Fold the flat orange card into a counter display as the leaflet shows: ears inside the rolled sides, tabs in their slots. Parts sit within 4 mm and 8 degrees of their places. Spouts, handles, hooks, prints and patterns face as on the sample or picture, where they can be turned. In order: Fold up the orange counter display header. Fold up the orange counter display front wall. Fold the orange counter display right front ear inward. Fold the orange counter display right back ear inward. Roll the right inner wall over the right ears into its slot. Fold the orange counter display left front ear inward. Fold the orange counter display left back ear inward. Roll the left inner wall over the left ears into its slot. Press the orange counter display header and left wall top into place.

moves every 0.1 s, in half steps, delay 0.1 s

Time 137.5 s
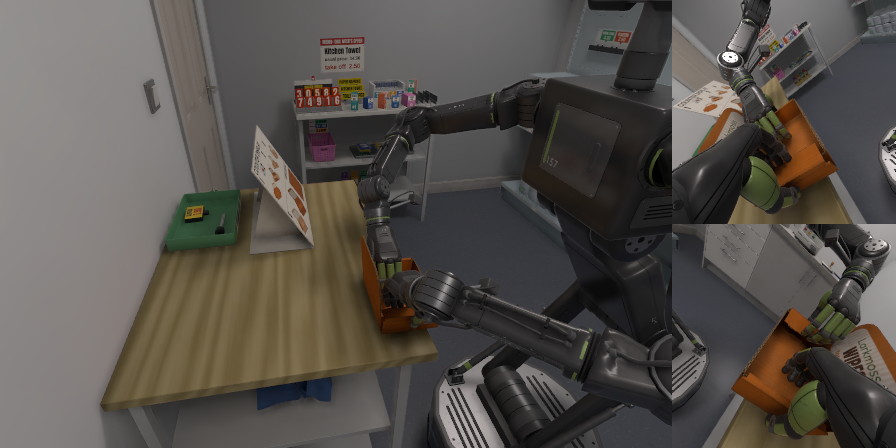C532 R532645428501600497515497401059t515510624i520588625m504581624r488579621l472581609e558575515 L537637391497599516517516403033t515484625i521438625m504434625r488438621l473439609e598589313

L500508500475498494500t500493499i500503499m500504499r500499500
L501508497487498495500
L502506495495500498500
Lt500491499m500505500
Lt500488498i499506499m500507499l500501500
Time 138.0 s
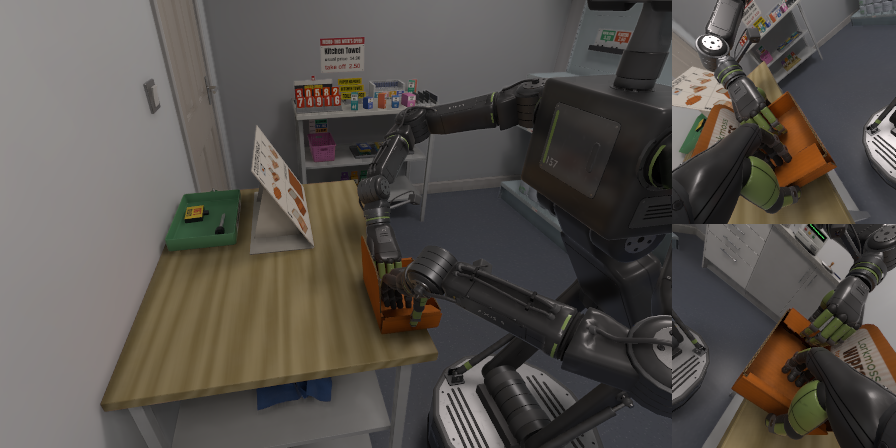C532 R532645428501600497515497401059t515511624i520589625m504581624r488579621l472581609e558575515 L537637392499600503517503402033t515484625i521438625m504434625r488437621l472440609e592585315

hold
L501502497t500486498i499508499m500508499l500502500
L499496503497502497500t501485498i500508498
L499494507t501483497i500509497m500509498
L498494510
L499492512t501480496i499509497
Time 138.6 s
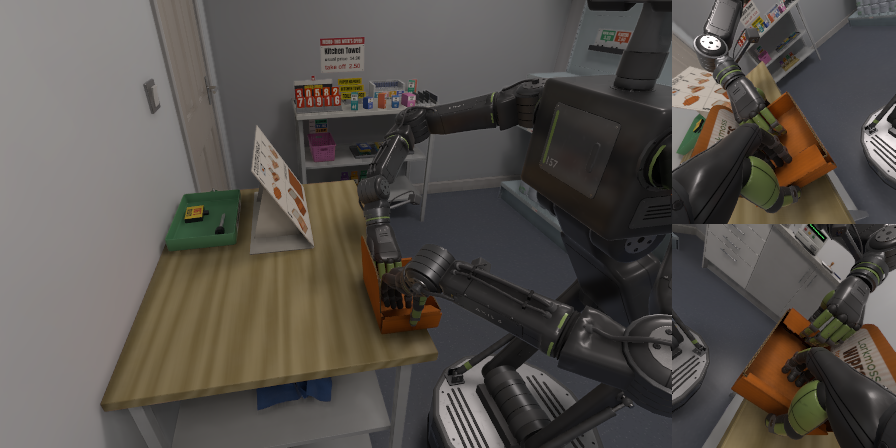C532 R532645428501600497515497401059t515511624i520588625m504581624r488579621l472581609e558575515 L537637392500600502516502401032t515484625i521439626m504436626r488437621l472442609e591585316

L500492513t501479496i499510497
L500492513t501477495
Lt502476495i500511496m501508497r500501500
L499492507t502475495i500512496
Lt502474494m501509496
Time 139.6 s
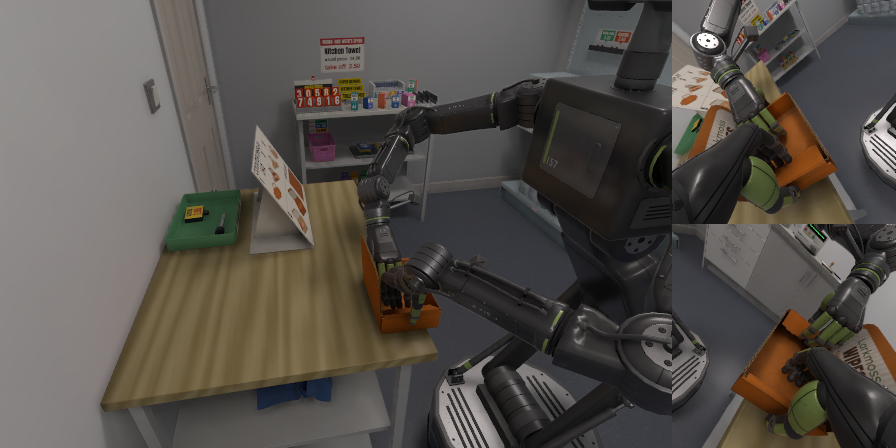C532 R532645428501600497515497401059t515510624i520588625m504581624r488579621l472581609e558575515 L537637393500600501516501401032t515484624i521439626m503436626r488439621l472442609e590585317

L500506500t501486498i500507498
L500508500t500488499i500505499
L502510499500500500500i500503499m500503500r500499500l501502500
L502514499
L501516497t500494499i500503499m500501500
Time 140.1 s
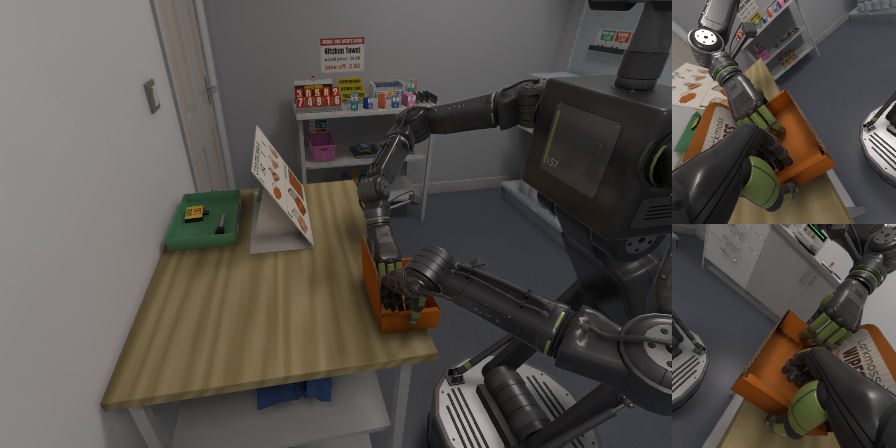C532 R532645428501600497515497401059t515510624i520588625m504581624r488579621l472581609e558575515 L537639392500600500517500401019t515477624i521444624m504443624r488438621l472443609e591585316

L502514495l500501500
L501514493t500494499i500503500m500501500r500499501l500502500
L502512495t500496500
L503508497i500502500l500502500
Li500503500m500502500r500501500l500502500
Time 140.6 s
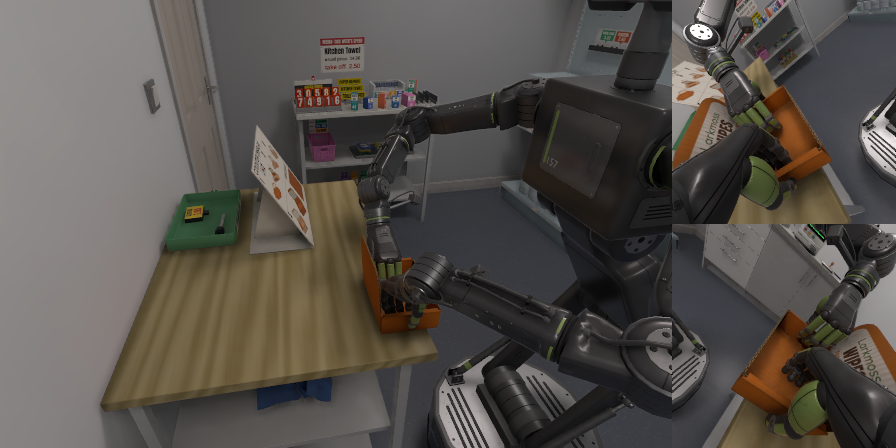C532 R532645428501600497515497401059t515511624i520588625m504581624r488579621l472581609e558575515 L537641391500600500517500401013t515474623i521447624m504444624r488437622l473446609e592586316

L501508497t500499500i500502500
Li500501500m500501500
hold
L503506497t501487497i499507497m500503499r500502499
L502504495t503473491i499514494m500507497r500504499
L501504493503502501500t505461482i498521489m500511495r500505498
L501502493i498522489
L502502495502500499500t505462482i497525488m501514494r500503499l501505499
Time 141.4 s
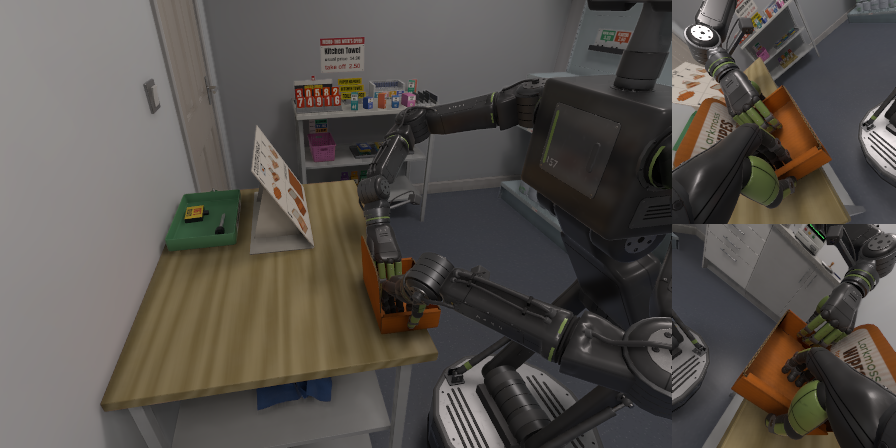C532 R532645428501600497515497401059t515511624i520589625m504581624r488579621l472581609e558575515 L537641390499600501516501401009t515470623i522447624m504446624r488441620l473447609e592586315

L501500497l501503499
L501500497503500501500i498524488m501513494l501504499
L502500495503500501500r500501500l502504499
L502500495503498501500
L502500495502498499500
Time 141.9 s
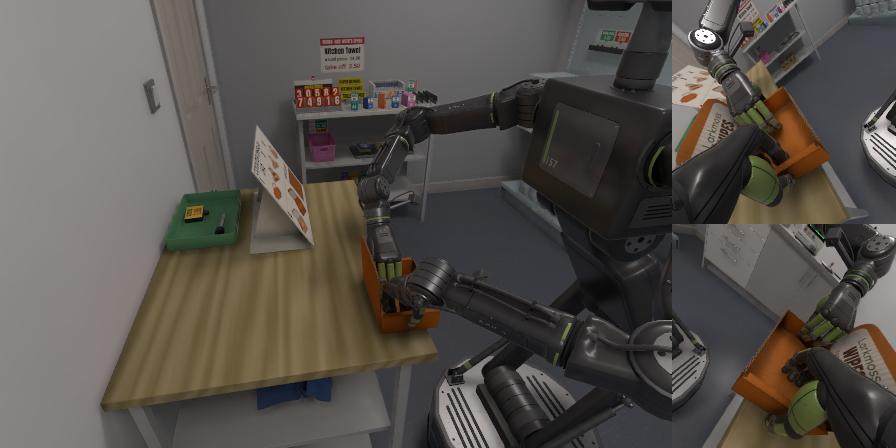C532 R532645428501600497515497401059t515511624i520589625m504581624r488579621l472581609e558575515 L537641390499600503516503401003t516468623i521450625m508449624r488444619l472448610e594586315

L504500494502500499500
L503500492502500499500
L503500492503498501500
L503500492504498500500r500501500l502505498
hold
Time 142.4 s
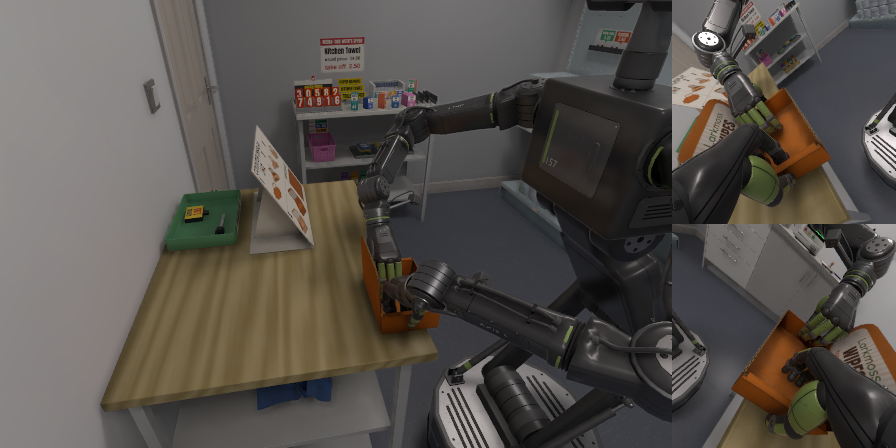C532 R532645428501600497515497401059t515511624i520589625m504581624r488579621l472581609e558575515 L537641390499600505516505401003t516468623i521450625m508449625r488445619l473448610e594587314

L503500492503498501500
L502498490503498501500
L502498490504498500500
Rt500504500 L502498490t504465483m497513492r500501500l503506498
L502498490503498501500
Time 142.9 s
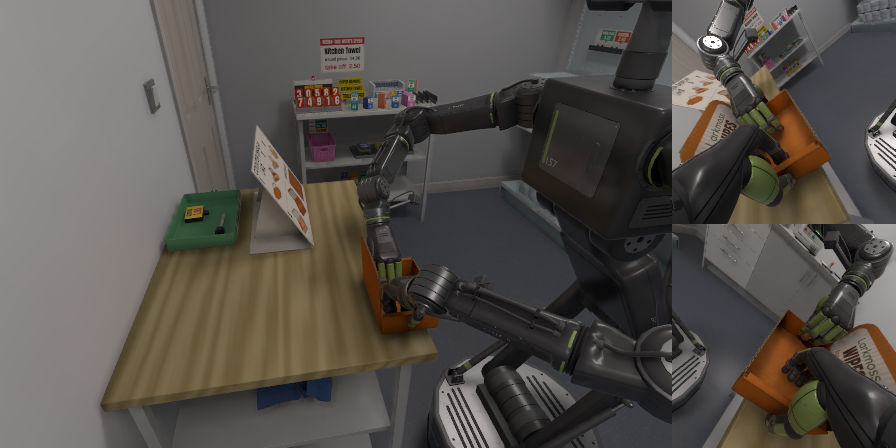C532 R532645428501600497515497401059t515511624i520589625m504582624r488579621l472581609e558575515 L537641390499600509515509402003t516468623i521450625m508449625r488446619l473448610e595588314

L502498490504498500500
L501498488504498500500i498524486m501512493r500501500l504507497
Rt500505500 L501498488505498502500
hold
Ri501495500 L499498489504496500500t505466484i498525486m504511494r501502500l504506497
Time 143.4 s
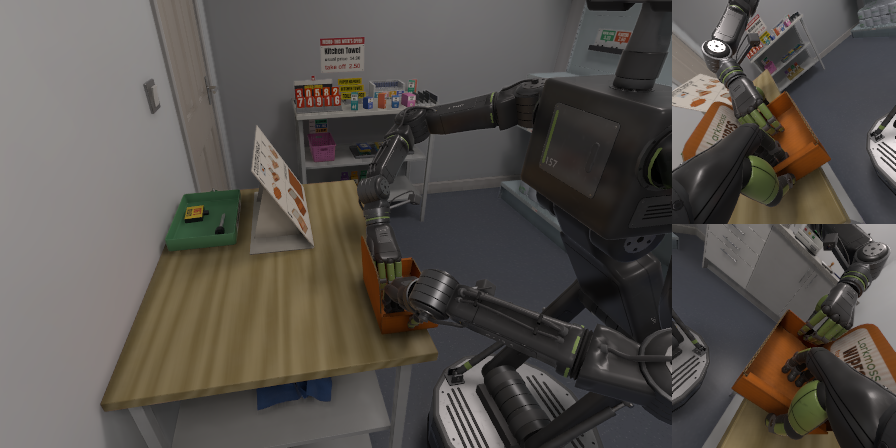C532 R532645428501600497515497401059t515511624i520589625m504582624r488579621l472581609e558575515 L537641390498599512515513402003t515467623i521450625m501449625r488447620l472448610e597588313

L499496489504496500500
L501496488505498502500m502512493
L502496490505498502500m498514491
Rt500504500i500496501m500500501r500504500l500504500 L500496491505496502500
Rt499499500i500493501m500502502l500505500 L498496492505496502500
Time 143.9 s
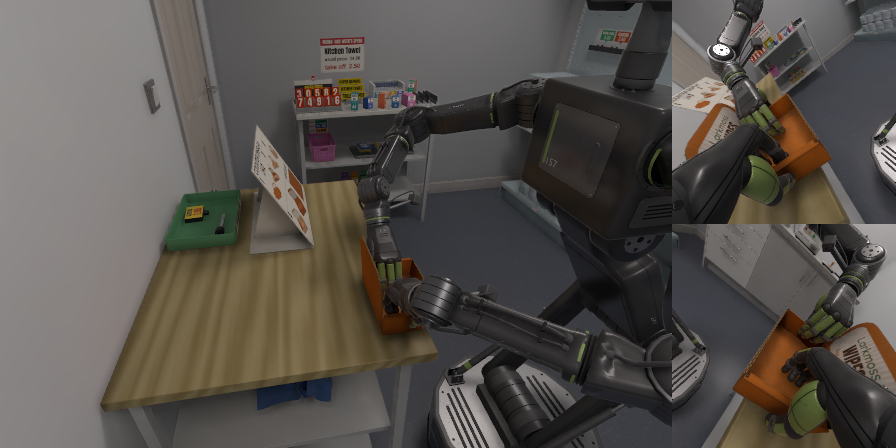C532 R531645428501600497515497401059t516511624i521589625m504581624r488579621l472581609e558575515 L538640389498599516515516402003t516467623i521449625m507449625r488447620l474447610e598589313

Ri500492501m500503502r500504500l500504500 Lm501512493r500502499l503505497
Ri500491501
Ri500490501m500504502
Rt499499500 L498496492501498502500m501513492l502505498
Ri500489500m500505502
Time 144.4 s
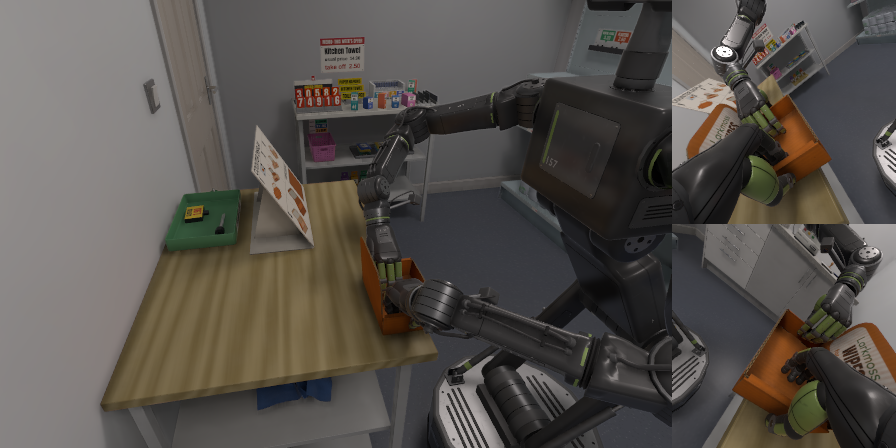C532 R532645428501600496514496401059t515510624i521588625m504581624r488584621l472586609e558575515 L538640389498598518515518403003t515467623i521449625m504449625r488447620l473447609e599590313

R507530510i500488500m500506502
R502498499500500500500i500487500m500507503 L500498500500500500500t504467485i498526485
Ri500486500
Ri500496500m500506502 L501498497
R503502501t500501500i500505500m500501500
Ri500508500
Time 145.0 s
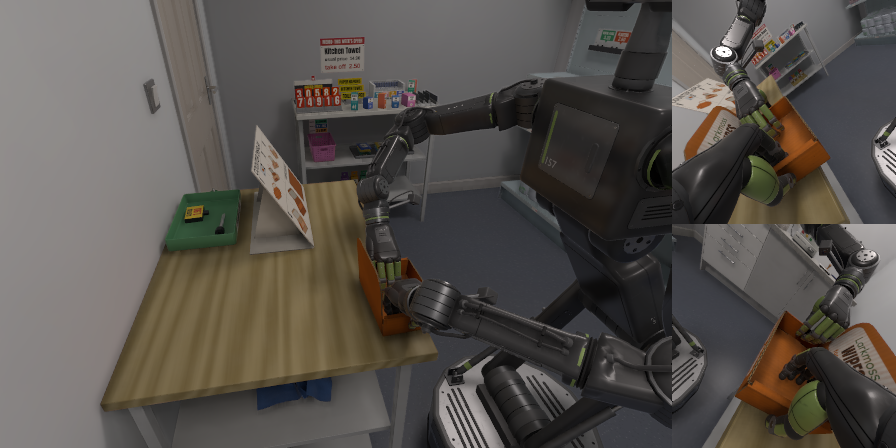C532 R531644427501600495514495401056t515509624i521575625m504585626r488584621l472586609e558576516 L538640389499598518515518403003t516467623i521449625m504450624r488448620l473448609e599590313

R503508503504500500500 L504498498501498502500
R504520509510498502500m500499500 L502498495502496504500
R504526514512498503500 L501498493
R507528515m499497500 L501498493
R506528513
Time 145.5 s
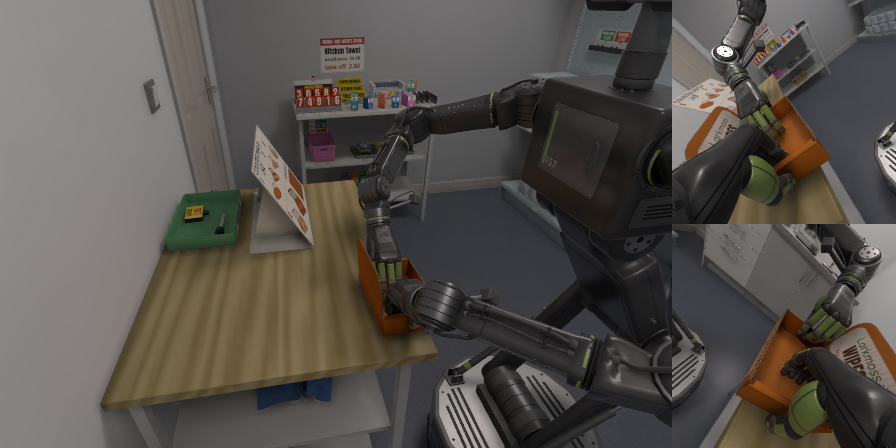C532 R531645428499600497515497401061t515510624i521584625m504588625r488584621l472586609e558575515 L538640389497598519516519403003t515467623i521449625m504449625r488448620l473448609e600590312

Rm499494501
Rm500493501
Ri501498501m500492501 L500500496496498500500t503468486i498527484l501503499
Rm500491501 L501506497484498499500
Ri501498501m500491501 L499512498477498497500
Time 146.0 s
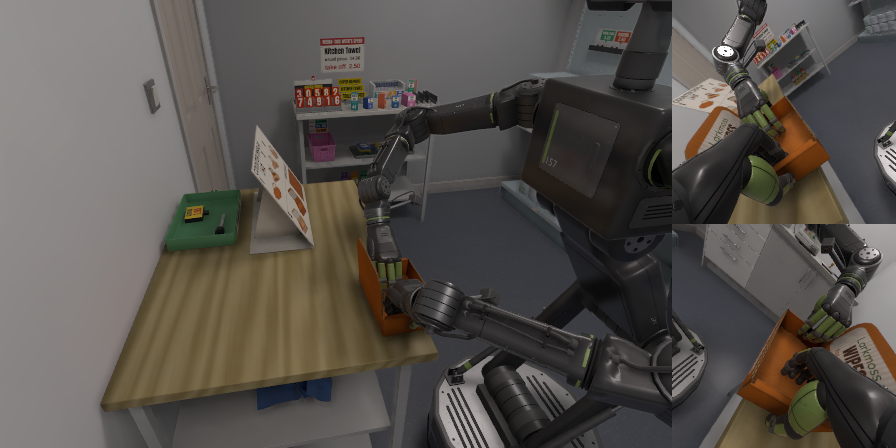C532 R531645428499600496515497401061t515510624i520584625m504588625r488584621l472586609e558575515 L538640389497598518516518403003t515467623i521449625m504449625r488448620l473448609e599589312

Rm500490501 L499516498474500497500
Ri501498500m500490500 L501518497479500497500
Rm500489500
hold
Rm500488500
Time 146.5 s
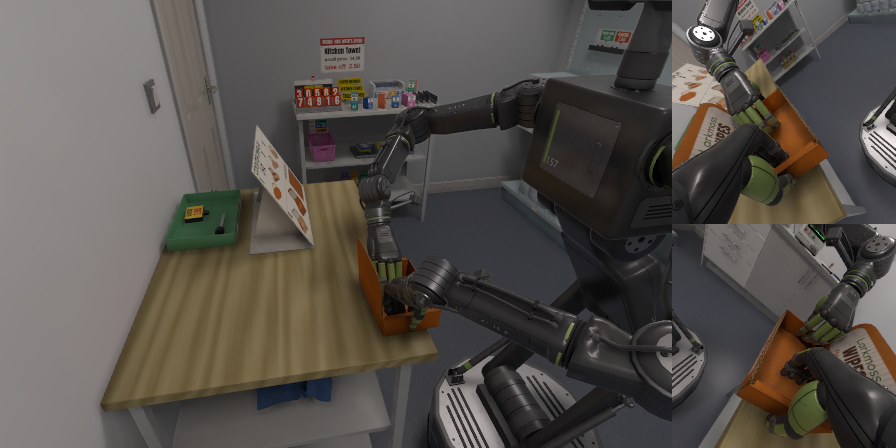C532 R531645427499600496515496401059t515510624i521583625m504587625r488584621l472586609e558576515 L538641389499600501517502401003t515468623i521450625m504450624r488449619l473450608e594587315

Rm500488500
Ri502499501m500487500 L500516491t501480493i499515492m501507496l500501500
L500512491497500499500t500498500i500501500m500501500l500501500
Rm500487500 L499510489t500502500i500498500m500498500r500498500l500498500
Rm500491500 L499506489t500504500i500497500m500497500r500496500l500497500
Rm500494500 L499504489t500509500i500485501m500490500r500491500l500486500
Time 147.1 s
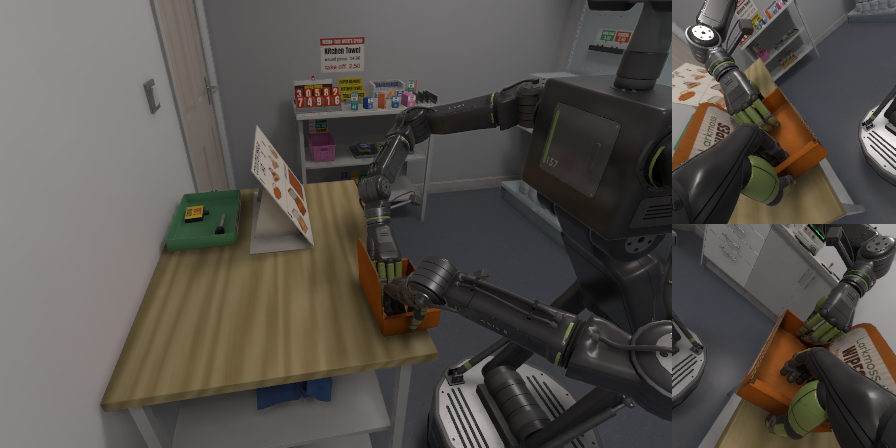C532 R531645428499600496515496401056t515510624i521584626m504579625r488584621l472586609e558575515 L538641389499600501516501401007t516469623i521447626m504447625r488447620l473449609e594586315

Rm500496500 L499498489t500512501i500481499m500484500r500484501l500477500
Rm500497500 L498490492t500506501i500480498m500484499l500481500
Rm500499500 L500476500t500501501i500492499m500488500r499490502
Rm500500501 L501466502i500500501m500496500l500498500
Rm500501500 L500460496m500500501
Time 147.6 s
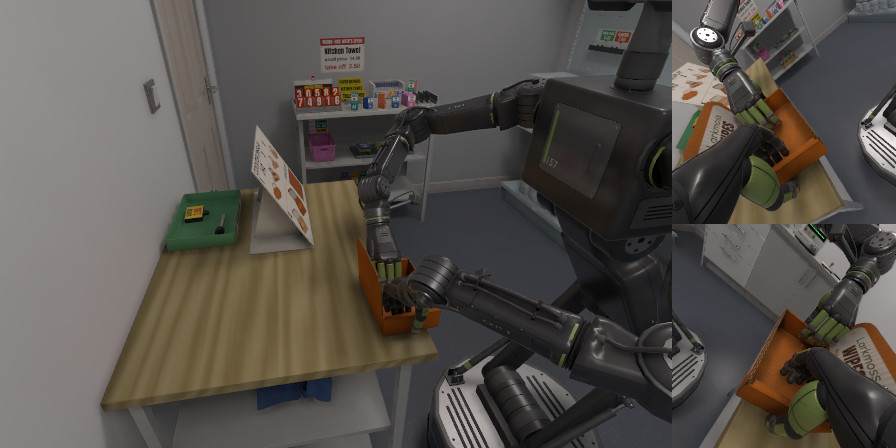C532 R531645427499600497515497401055t515510624i521584626m504578625r488584621l472586609e558575515 L537638387499600500516500401036t515478624i521426625m504428624r488430621l473426609e594585314

Rm500502501 L500462487
Ri500497500m500503501 L502472475
Rm500503501 L501488473
Rm500504501 L502510486
Rm500505501 L501524497
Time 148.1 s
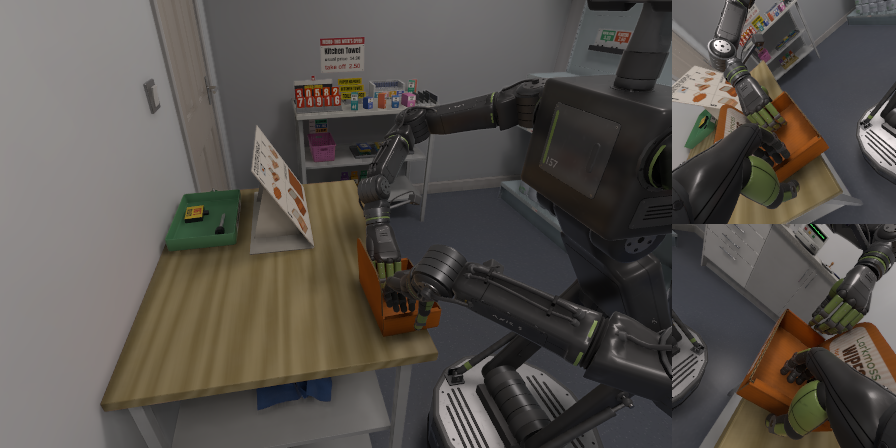C532 R531645428499600497515497401056t515510624i521585625m504579625r488584621l472586609e558575515 L537632382499600500517501401033t515477625i521429626m504429625r487429622l473427609e596582310

Rm500506501 L500528500
L501532497i500499500
Ri500494501m500506502 L503532497i500498501
Rm500506502 L502530495i500497501
Ri500493501 Li500496502
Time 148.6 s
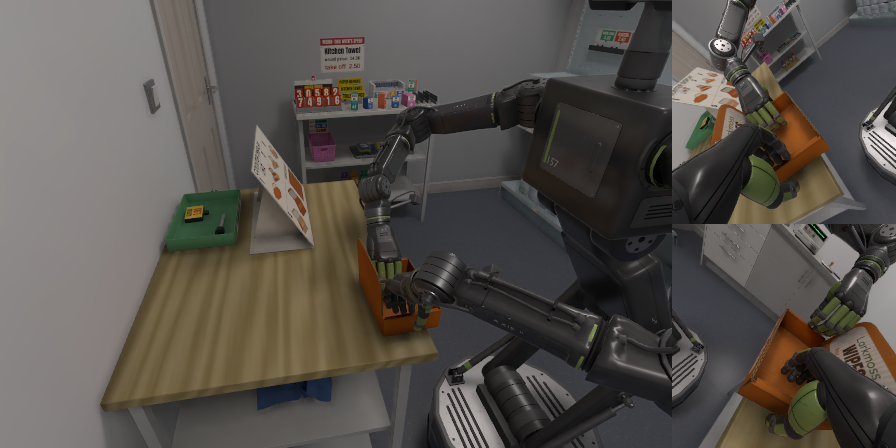C532 R531645428499600497514497401058t515510624i521586625m504581625r488584621l472586609e558575515 L537633383499600503517503401030t515477625i521433624m504431624r487429622l473427609e596583311

Ri501492500m500507501 Li500495502
L504532494i500494502m500498502
Ri501491500m501508501 L504540494m500497502
L502544495i500493502e499504503
Rm500507502 Le499504503
Ri501491500m500506502 Li500491503
Ri501490500 Li500490503m500495503
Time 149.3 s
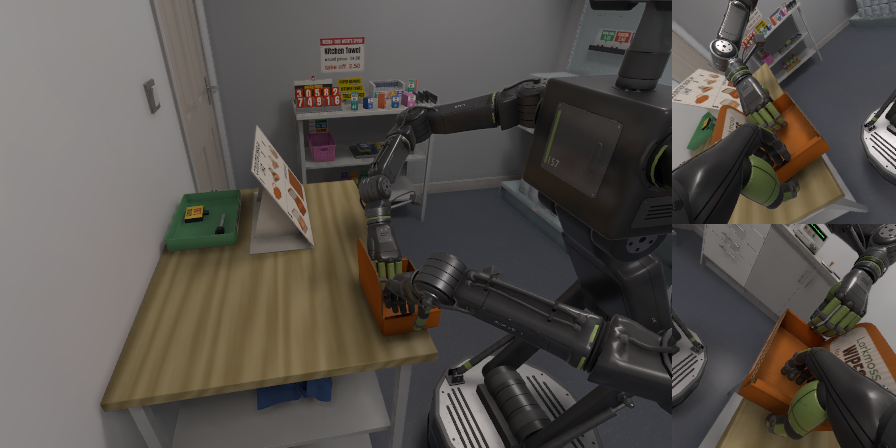C532 R531645428499600497514497401059t515510624i521585625m504584625r488584621l472586609e558575515 L537633383498600504516504401030t515477625i521433624m504432624r487429622l473427609e596583311

Li500489503m500494503
L503538492
Ri501490500 L503530492i500488503m500494503
R502526510i501489500m500506502 L504522494i500488503
R500522509 L503518497m500495502
R493516508 L497516499
